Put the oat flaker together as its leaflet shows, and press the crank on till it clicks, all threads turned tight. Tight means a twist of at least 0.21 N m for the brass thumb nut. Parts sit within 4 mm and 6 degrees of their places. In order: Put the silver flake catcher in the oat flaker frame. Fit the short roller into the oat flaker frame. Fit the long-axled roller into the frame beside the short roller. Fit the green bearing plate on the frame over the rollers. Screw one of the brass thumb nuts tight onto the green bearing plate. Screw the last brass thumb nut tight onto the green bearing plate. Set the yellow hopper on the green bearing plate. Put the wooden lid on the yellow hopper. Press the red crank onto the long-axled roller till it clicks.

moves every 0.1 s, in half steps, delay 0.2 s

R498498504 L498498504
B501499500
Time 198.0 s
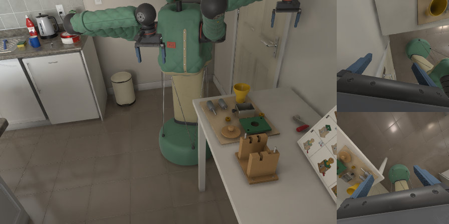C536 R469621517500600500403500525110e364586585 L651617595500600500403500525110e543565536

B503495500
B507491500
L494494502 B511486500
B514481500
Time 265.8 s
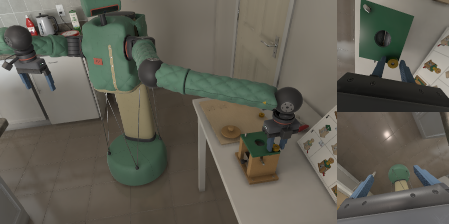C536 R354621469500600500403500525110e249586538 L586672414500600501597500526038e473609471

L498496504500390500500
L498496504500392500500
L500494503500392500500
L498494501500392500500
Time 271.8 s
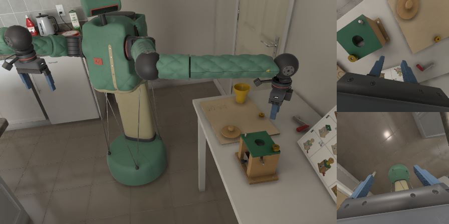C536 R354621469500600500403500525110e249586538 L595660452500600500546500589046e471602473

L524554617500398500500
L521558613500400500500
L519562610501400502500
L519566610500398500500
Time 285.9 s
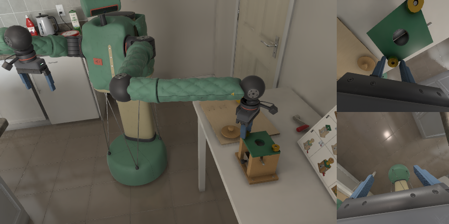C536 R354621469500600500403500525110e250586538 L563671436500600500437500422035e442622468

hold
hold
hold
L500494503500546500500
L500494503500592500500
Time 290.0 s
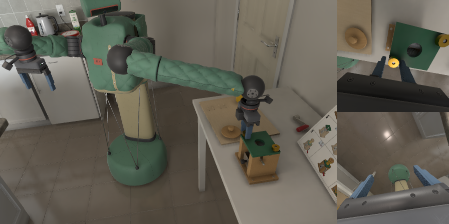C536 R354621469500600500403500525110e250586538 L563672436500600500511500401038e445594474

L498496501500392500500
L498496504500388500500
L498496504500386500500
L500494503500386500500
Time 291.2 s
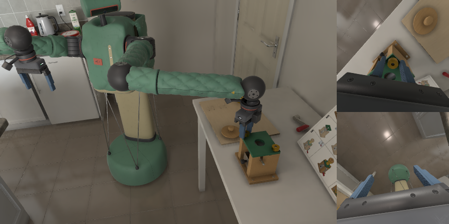C536 R354621469500600500403500525110e250586538 L563672436499600500567500574038e443610470

L500496503500386500500
L500496503500386500500
L497496502500390500500
L497494502500390500500
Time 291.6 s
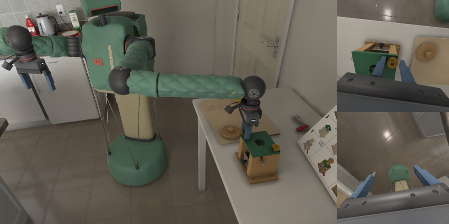C536 R354621469500600500403500525110e250586538 L563672436499600500490500600038e443614469

L500496503500388500500
L500496503500386500500
L500496503500386500500
L500496503500388500500
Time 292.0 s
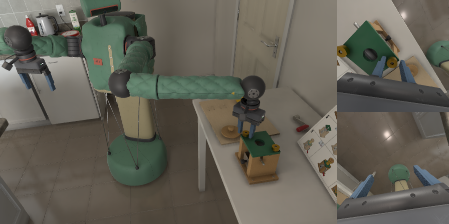C536 R354621469500600500403500525110e250586538 L563672436500600499420500561038e442617469

L498496504500388500500
L498496504500388500500
L497496502500386500500
L500496503500394500500
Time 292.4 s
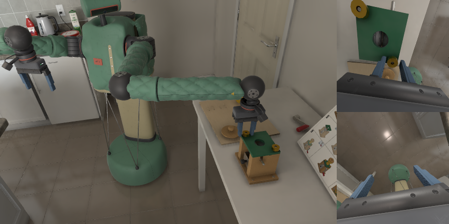C536 R354621469500600500403500525110e250586538 L563672436500600499402500483038e442620468

L500496503500420500500
L500496503500456500476
L500494503500480500500
hold
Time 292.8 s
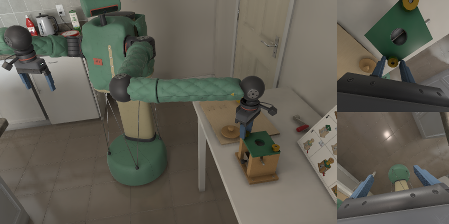C536 R354621469500600500403500525110e250586538 L563672436500600500431500428038e442622468

hold
hold
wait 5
L498494504500546500500
L498494504500592500500
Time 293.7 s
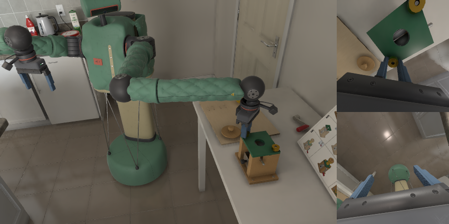C536 R354621469500600500403500525110e250586538 L563672436500600500437500422025e442622468

L497494502500612500500
L497494502500612500500
L497494502500614500500
L497494502500612500500
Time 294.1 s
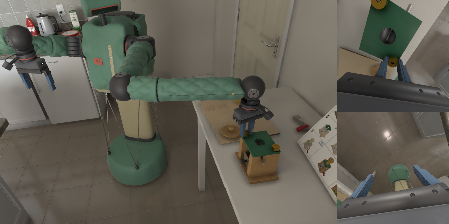C536 R354621469500600500403500525110e250586538 L564672436500600500403500475025e442621468

L497494502500610500500
L497494502500610500500
L494494502500614500500
L494494502500614500500
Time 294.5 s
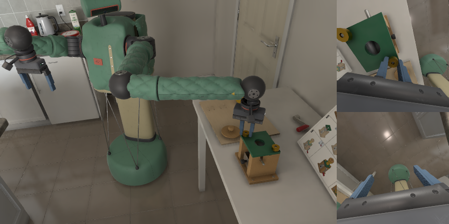C536 R354621469500600500403500525110e249586538 L564672436500600500410500544025e442619468

L494494502500614500500
L494494505500612500500e506488501
L494494505500612500500
L494494505501612502500
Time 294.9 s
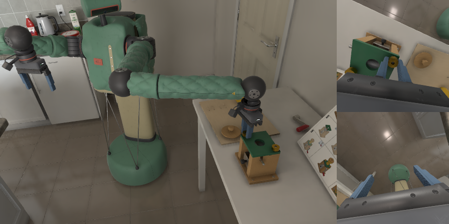C536 R354621469500600500403500525110e249586538 L564672436500600500473500596025e442616469

L494494505501612502500
L492494506501614502500
L492494506501614502500
L493494508501614502500
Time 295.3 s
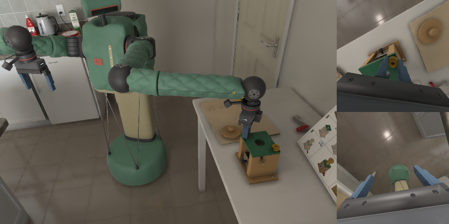C536 R354621469500600500403500525110e249586538 L564672436500600500561500580025e442611469

L493494508501612502500
L495494507503612500500
L496494508502612499500
L496494508500612500500
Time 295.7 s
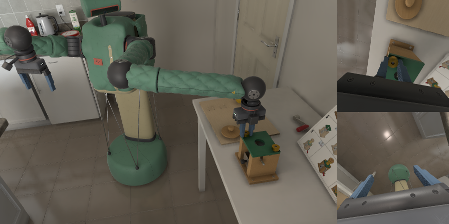C536 R354621469500600500403500525110e249586538 L564672435500600500600500509025e443607470

L496494508501612502500
L498494507500610500500
L498494507500612500500
L498494507502608499500
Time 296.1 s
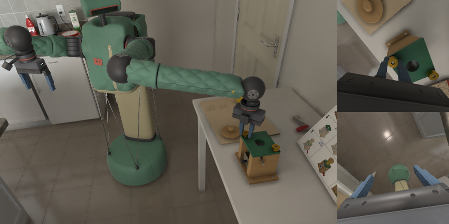C536 R354621469500600500403500525110e249586538 L564672435500600500574500432025e443602471

L498494507502576499500
L499494506500544500513
L499494506500520500500
hold
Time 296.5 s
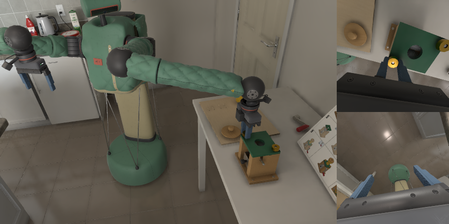C536 R354621469500600500403500525110e249586538 L563672436500600500517500401025e444596473

hold
L498496501502492499500
L498496501500454500500
L497496502500410500500
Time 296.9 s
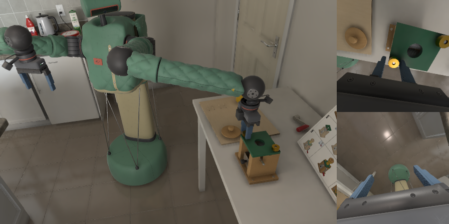C536 R354621469500600500403500525110e250586538 L564672436500600500512500401038e445595473

L498496504500390500500
L497496502500386500500
L500496503500384500500
L500498503500386500500
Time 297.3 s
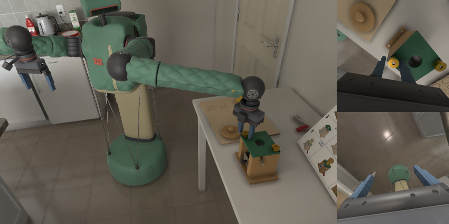C536 R354621469500600500403500525110e250586538 L563672436500600501569500428038e444600472

L500496503500386500500
L497496502500384500500
L497496502500384500500
L500494503500386500500
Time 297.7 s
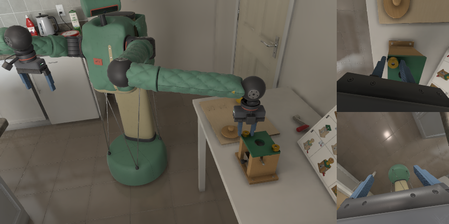C536 R354621469500600500403500525110e250586538 L563672436499600501600501505038e443606470

L500496503500388500500
L500496503500390500500
L498496504500392500500
L498496504502390499500
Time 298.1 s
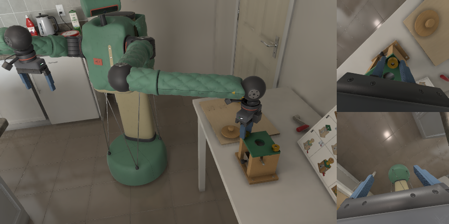C536 R354621469500600500403500525110e250586538 L563672436499600500564501577038e443611469

L498496501502392499500
L498496501500390500500
L500496503499392498500
L500496503500390500500
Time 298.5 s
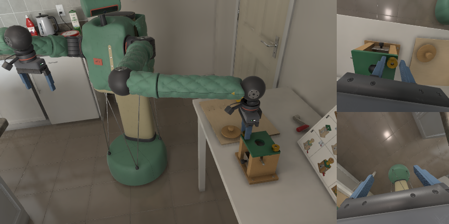C536 R354621469500600500403500525110e250586538 L563672436499600500488500599038e442615469

L498496504500412500500
L498496504500444500476
L498496501500472500500
L500494503500488500500
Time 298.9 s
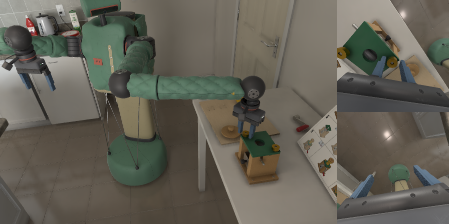C536 R354621469500600500403500525110e250586538 L563672436500600500427500569038e442618468

hold
hold
hold
hold
L497494505500508500500
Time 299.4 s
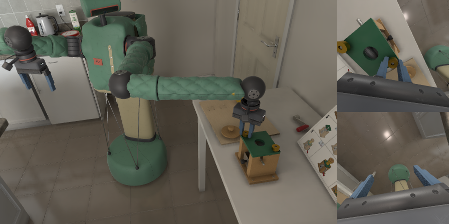C536 R354621469500600500403500525110e249586538 L564672436500600500421500562025e442618468

L497494505500544500500
L498494507500584500500
L498494507500606500500
L498494507500608500500
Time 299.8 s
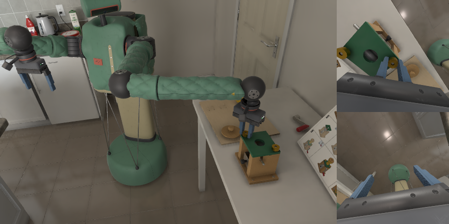C536 R354621469500600500403500525110e249586538 L564672436500600500436500577025e442618468

L497494505500606500500
L497494505500608500500
L498494504500608500500
L498494504500608500500
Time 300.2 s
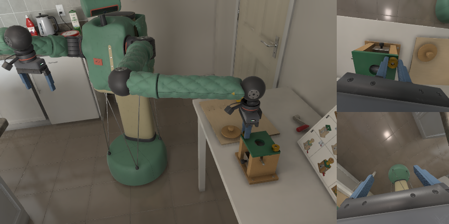C536 R354621469500600500403500525110e249586538 L563672436500600500509500600025e442615469

L498494504500598500500e504488502
L498494504500580500500
L498494504500564500500
L498494504500552500500
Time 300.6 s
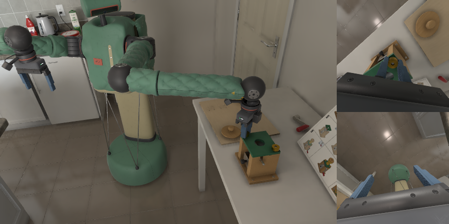C536 R354621469500600500403500525110e249586538 L564672436500600500573500568025e442611469

L498494504500544500500
L497494502500542500500
L497494502500544500500
L497494502500544500500
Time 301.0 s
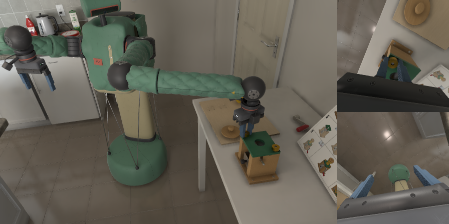C536 R354621469500600500403500525110e250586538 L564672436500600500591500541025e443609470

L497494502500544500500
L497496502500492500500
hold
hold
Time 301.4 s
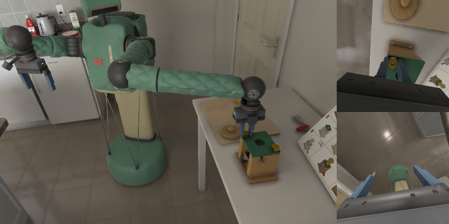C536 R354621469500600500403500525110e250586538 L564672436500600501599500510025e443607470

hold
hold
L497496502500516500500
L497496502500528500500
L497496502500522500500
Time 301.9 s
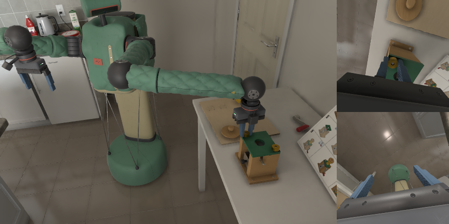C536 R354621469500600500403500525110e250586538 L564672436500600501598500521025e443608470

hold
hold
L497496502500504500513
hold
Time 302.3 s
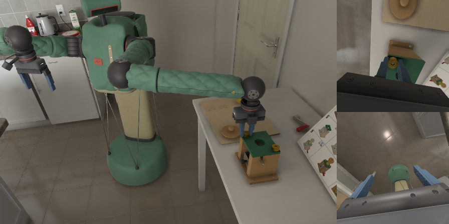C536 R354621469500600500403500525110e250586538 L564672436500600501600500509025e443607470

hold
hold
L500492503
L500472503
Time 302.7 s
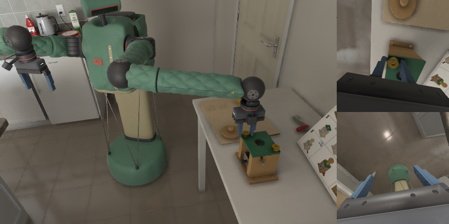C536 R354621469500600500403500525110e250586538 L563672436500600501600500507038e442607470

L501448507500500500540
L504424525500500500540
L509414547498500501540
L517420579498498501532
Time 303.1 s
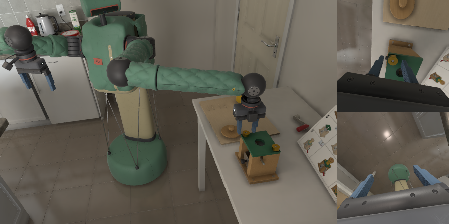C536 R354621469500600500403500525110e250586538 L564669436500600501600500507048e443605471

L522436605500498500500
L526456620
L529476623
L528490626
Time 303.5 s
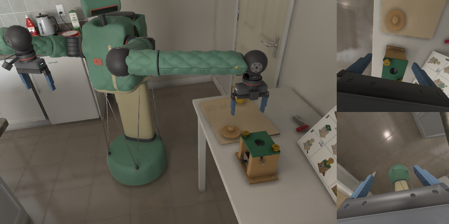C536 R354621469500600500403500525110e250586538 L567652451500600500600500508110e444594473

L527500627
L526506625500498500500
L526512625
L525520628
